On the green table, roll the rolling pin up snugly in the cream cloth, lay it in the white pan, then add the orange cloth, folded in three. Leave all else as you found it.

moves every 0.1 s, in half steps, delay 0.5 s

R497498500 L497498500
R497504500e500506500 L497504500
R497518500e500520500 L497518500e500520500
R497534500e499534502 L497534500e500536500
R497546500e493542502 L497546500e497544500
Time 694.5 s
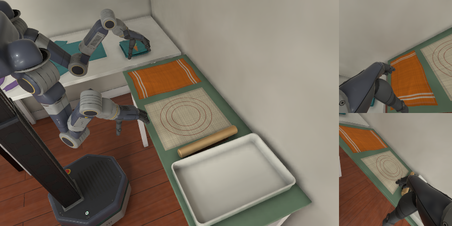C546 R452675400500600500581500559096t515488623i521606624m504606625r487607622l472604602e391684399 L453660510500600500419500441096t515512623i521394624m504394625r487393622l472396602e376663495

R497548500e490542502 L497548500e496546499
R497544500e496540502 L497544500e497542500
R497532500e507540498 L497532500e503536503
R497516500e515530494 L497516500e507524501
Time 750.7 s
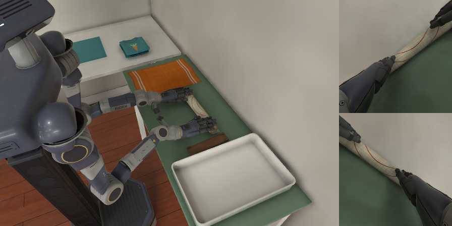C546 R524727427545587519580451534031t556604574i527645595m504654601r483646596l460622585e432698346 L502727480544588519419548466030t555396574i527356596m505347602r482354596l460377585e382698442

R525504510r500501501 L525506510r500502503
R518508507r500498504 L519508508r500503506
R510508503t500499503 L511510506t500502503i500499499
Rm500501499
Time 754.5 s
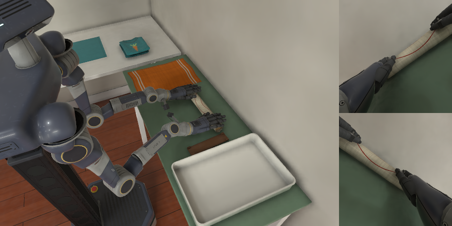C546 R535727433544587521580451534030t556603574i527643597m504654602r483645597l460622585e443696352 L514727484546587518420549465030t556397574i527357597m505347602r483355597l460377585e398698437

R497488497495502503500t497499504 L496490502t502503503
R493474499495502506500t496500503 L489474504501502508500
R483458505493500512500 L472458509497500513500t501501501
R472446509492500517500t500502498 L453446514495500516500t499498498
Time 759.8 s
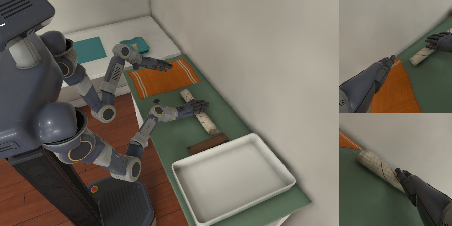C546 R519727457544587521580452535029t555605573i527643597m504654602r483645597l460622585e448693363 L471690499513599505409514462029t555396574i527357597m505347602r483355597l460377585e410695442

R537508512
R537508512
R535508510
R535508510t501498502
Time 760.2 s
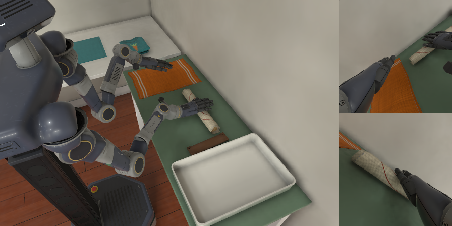C546 R525726460544588520580452535030t556604575i527643597m504654602r483645597l460622585e451691366 L471690500513599505409514462029t555396574i527357597m505347602r483355597l460377585e410695442

R535508510t500499501
R535506510
R532506511
R523504506
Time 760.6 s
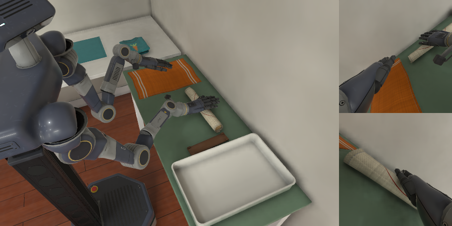C546 R533726464544588520580452535030t556603575i527643597m504654602r483645597l460622585e457687371 L471690499513599505409514462029t555396574i527357597m505347602r483355597l460377585e410695442

R513504503t501500500
R507506501t500500499
Rt501501499
hold
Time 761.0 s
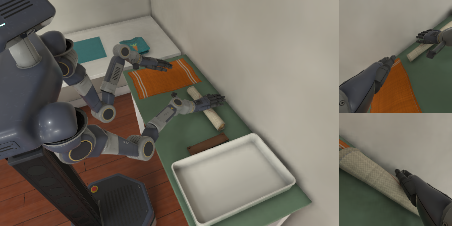C546 R541726467543588520581453535031t555603576i527643597m504654602r483645597l460622585e461681377 L471690499513599505409514462029t555396574i527357597m505347602r483355597l460377585e410695442

Rt502500499
R498498499500500500500t501500499
R500496497
R498494496498502499500
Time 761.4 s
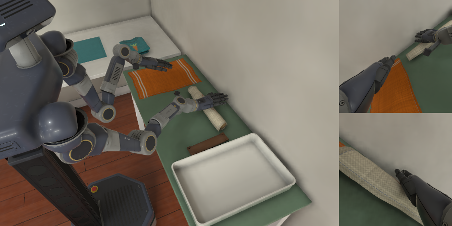C546 R544725468543588520581453535030t555603576i527643597m504654602r483645597l460622585e464677381 L471690500513599505409514462029t555396574i527357597m505347602r483355597l460377585e410695442

R495484493
R492470494497500500500 L497498497
R483456489495500506500t499501500
R468448485493500515500
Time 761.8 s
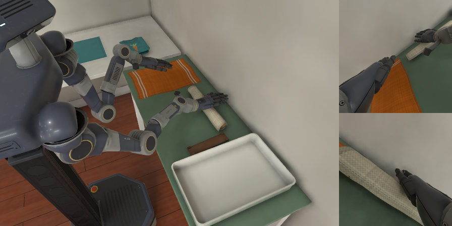C546 R544725469542588520581453535030t556604574i527643597m504654602r483645597l460622585e464678381 L471691500513599505409514462029t555396574i527357597m505347602r483355597l460377585e410695442

R458446479491500524500
R450444476487500528500
R453446475485500532500t501500500
R461452479486500533500
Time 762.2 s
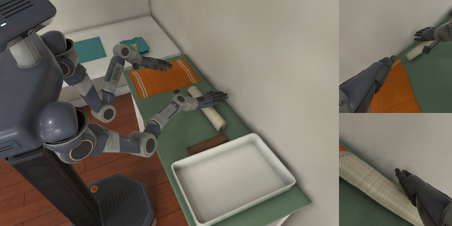C546 R543721468542589518581454536030t556603574i527643597m504654602r483645597l460622585e463679379 L471690500513599505409514462029t555396574i527357597m505347602r483355597l460377585e410695442

R471462485490500525500
R480474489492500517500
R489484494495500509500t498500500
hold
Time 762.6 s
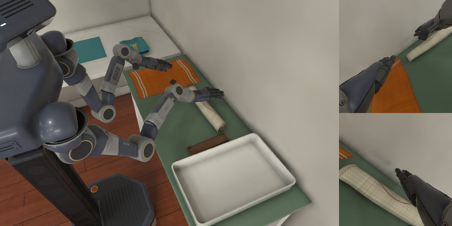C546 R533710463525596511588472538030t556604574i527643597m504654602r483645597l460622585e461681377 L471690500513599505409514462029t555396574i527357597m505347602r483355597l460377585e410695442

Rt499500500
hold
hold
Rt505497502i500498503m500499501
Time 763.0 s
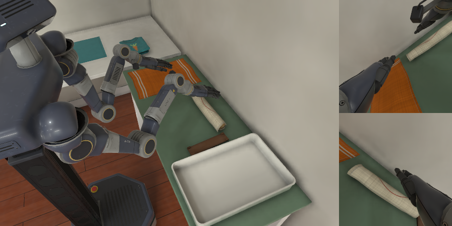C546 R527703460509599504591490540030t557604574i527643597m504654602r483645597l460622585e463679380 L471691500513599505409514462029t555396574i527357597m505347602r483355597l460377585e410695442

Rt520478514i499491510m501492508r500486512l500497504
Rt519450532i498477520m502476518r503441523l503471518
Rt495423544i498469522m502461520r506405497l513431509
Rt451411537m501467513r507417460l517423478
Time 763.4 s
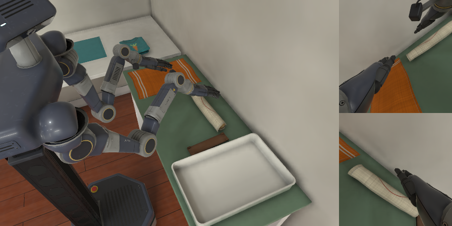C546 R527702459509600504591491540030t557603574i527643597m504654602r483645597l460622585e463678380 L471690500513599505409514462029t555396574i527357597m505347602r483355597l460377585e410695442

Rt443432518m500480506r506456448l512450459
Rt456461503i499493503m500490502r502490468l507484467
Rt484486498l504499489
Rt494494498r500500497l502500495
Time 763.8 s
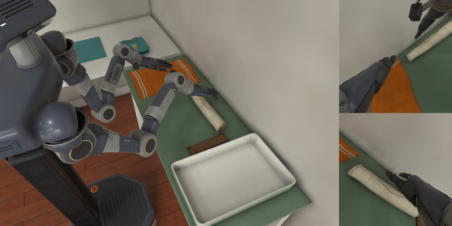C546 R527702459509600504591491540046t577571596i525628612m506637616r484606619l463605599e463678380 L471690500513599505409514462029t555396574i527357597m505347602r483355597l460377585e410695442

Rt497501500i500497501m500498500l501501497
R504502501500500503500t497506500i500490501m500495500
R513508506t498508501i500491501m500495500
R527514511497498503500t499507500i500493500m500495500
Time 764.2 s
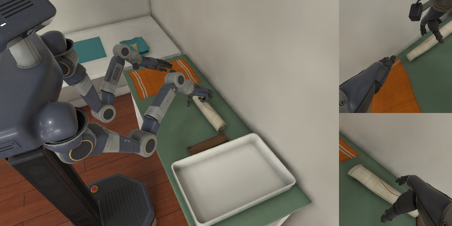C546 R527702459509600504591491540096t519492624i524608623m506608625r490540568l478538563e463678380 L471690500513599505409514462029t555396574i527357597m505347602r483355597l460377585e410695442

R539524519496498505500t500506500i500494500m500495500
R539532519499500504500t500505500i500493500m500495500
R528538513500500503500t500506500i500493500m500495500
R515540504t500506500i500493500m500495500
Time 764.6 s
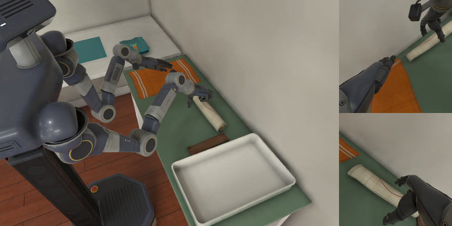C546 R528703460507600504591492540093t515494624i524600625m506604625r490540566l479539560e464678381 L471690500513599505409514462029t555396574i527357597m505347602r483355597l460377585e410695442

R504540501t500506500i500493500m500495500
R498534499500500500500t500505500i500493500m500495500
R497522497t500505500i500494500m500495500
R498510499t500505500i500494500m500495500
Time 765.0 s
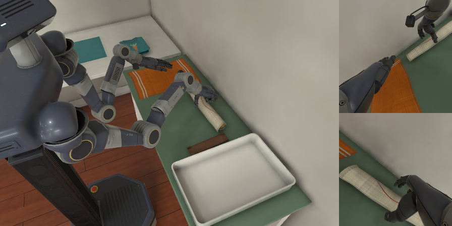C546 R536710464504600501591496540078t515501624i524591625m506597625r490540566l479539560e468671385 L471691500513599505409514462029t555396574i527357597m505347602r483355597l460377585e410695442

Rt500505500i500495500m500495500
Ri500496500m500495500
R500504497i500496500m500495500
Rt501505500i500496500m500495500
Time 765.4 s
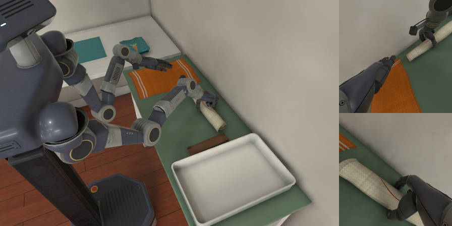C546 R537717465503600501591497540065t515508624i524583625m506592625r490540566l479539560e468669387 L471690500513599505409514462029t555396574i527357597m505347602r483355597l460377585e410696442

Ri500496500m501495500
Ri500496500m501495500
Rt500505500i500496500m500495500
Rt500505500i500496500m500495500
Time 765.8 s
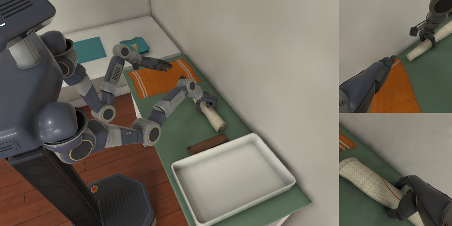C546 R537718465503600501591496541055t514511624i523576625m506585625r490540566l479539560e468669387 L471690499513599505409514462029t555396574i527357597m505347602r483355597l460377585e410695442

Rt500506500i500496500m500495500
Ri500496500m500495500
Rt501506500i500495500m500495500
Rt501506500i500495500m500495500
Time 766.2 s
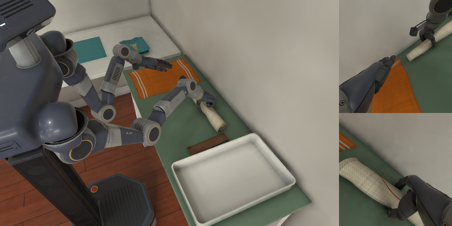C546 R537718465503600501591497541049t515512624i524572625m507579625r490540566l479539560e468669387 L471690500513599505409514462029t555396574i527357597m505347602r483355597l460377585e410695442

Ri500494500m500495500
R498504496t500506500i500494500m500495500
Rt500507500i500493499m500495500
Ri499497499m500495500
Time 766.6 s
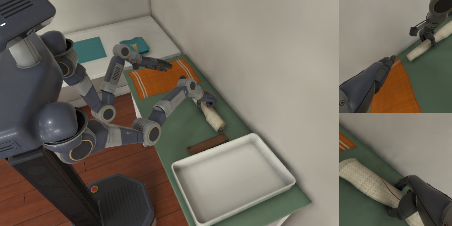C546 R537718465503600501591497541042t514514624i524569625m506572625r490540566l479539560e468669387 L471690500513599505409514462029t555396574i527357597m505347602r483355597l460377585e410695442

Rt500503500i499497499m500494500
Rm500493499
Rt501513498i499492498m499494497r500500499l500500499
Rt503531493i498484495m499486493r500500497l500500497
Rt505546484i497477491m499479489l501500497
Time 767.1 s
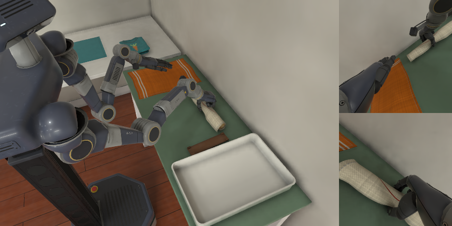C546 R537718465503600501591496541037t515515625i525566626m507567626r490540566l479539560e468669387 L471690500513599505409514462029t555396574i527357597m505347602r483355597l460377585e410695442

Rt505549482i496475490m499477489r500500497
Rr500500497l501501497
hold
R500500497t506548481i496475490m495477489r500500497l500500498
R498490496m494476489r500500497l500500498
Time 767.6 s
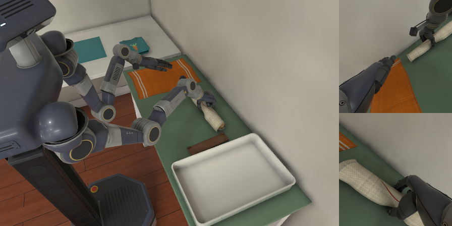C546 R537718465503600501591497541035t514515624i524565626m507565626r490540564l478539558e468669387 L471690500513599505409514462029t555396574i527357597m505347602r483355597l460377585e410695442

R495476493501502498500t506548481i497474490l500500498
R492454494r500501497l500501498
R488440490501506498500l500501498
R486436479500512500500m496475488
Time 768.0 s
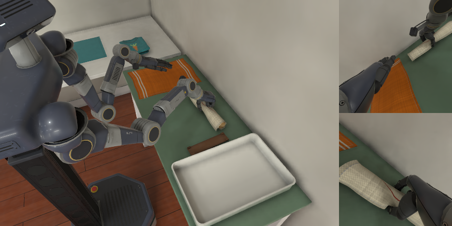C546 R537718465503600501591497541032t514517624i523564626m511565626r490541561l479540555e468669387 L471690500513599505409514462029t555396574i527357597m505347602r483355597l460377585e410695442

R489438463500516500500r499501499l500501499
R493444445500524500500i501473489
R495450429500532503500r499501499
R496450422500536503500r500501499
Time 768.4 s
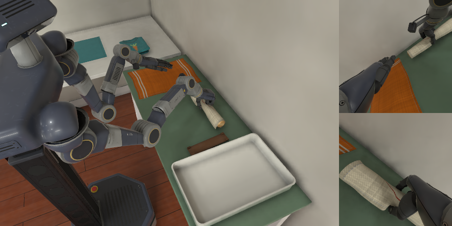C546 R536712464503600502592496539032t513519624i519565626m509565626r490541557l479541552e468671386 L471691500513599505409514462029t555396574i527357597m505347602r483355597l460377585e410696442

R495452419499536502500
R497458421499536502500
R500466423499536502500
R503478426499536502500
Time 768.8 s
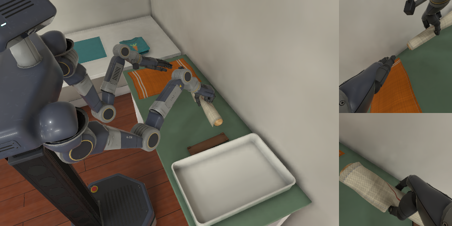C546 R534700455504600502597496524031t512519624i520564626m510565626r490542556l478542551e467673383 L471691500513599505409514462029t555396574i527357597m505347602r483355597l460377585e410696442

R506488428499538502500
R510494431499538502500
R511496432499536502500
R512498430500536500500
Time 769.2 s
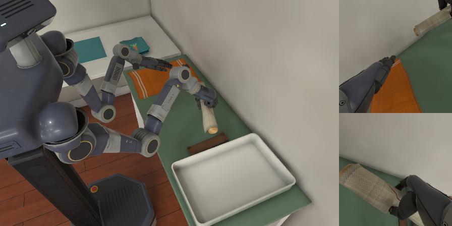C546 R534691438503600501600497497031t512519624i520564626m510565626r490543556l478542551e466676380 L471690500513599505409514462029t555396574i527357597m505347602r483355597l460377585e410695442

R510498431500536500500
R510498431500536503500
R510498431500536503500
R511498432499536502500e514496486
